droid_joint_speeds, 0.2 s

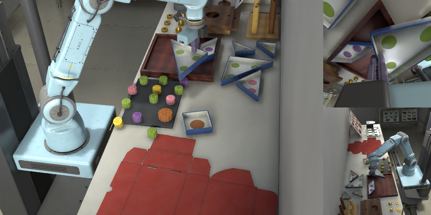R joints -28 22 2 88 -24 82 34, 499 249 96, 0 1 -100, -46 -89 -1, 2. Torso joints 290. Camera 694 -1077 942, -19 75 -64, 98 20 -6

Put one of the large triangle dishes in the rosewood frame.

[-0.53, -0.10, -0.01, 0.16, 0.00, -0.04, 1.15, 1.00, 0.000]
